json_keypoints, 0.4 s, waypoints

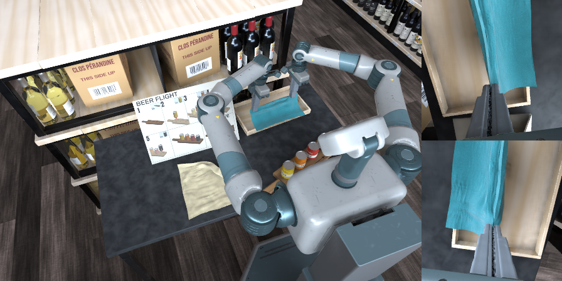R 696 -227 93, 0 1 -100, 100 6 0, 2. L 681 -16 91, -2 9 -100, -100 -6 1, 2. Base. Camera -253 437 1205, 59 -14 -80, -31 -95 -7
{"right": {"points": [695.8, -228.0, 212.8, 684.7, -228.1, 92.8, 706.4, -226.7, 92.7]}, "left": {"points": [682.8, -26.8, 210.9, 670.0, -17.0, 91.4, 692.1, -15.7, 91.2]}, "base": [0.0, 0.0, 0.000]}

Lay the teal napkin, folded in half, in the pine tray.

{"right": {"points": [738.4, -226.0, 175.3, 729.0, -226.5, 55.3, 749.0, -225.2, 55.4]}, "left": {"points": [726.4, -28.2, 173.1, 712.8, -14.0, 54.1, 736.6, -12.5, 53.9]}, "base": [0.0, 0.1, 0.000]}
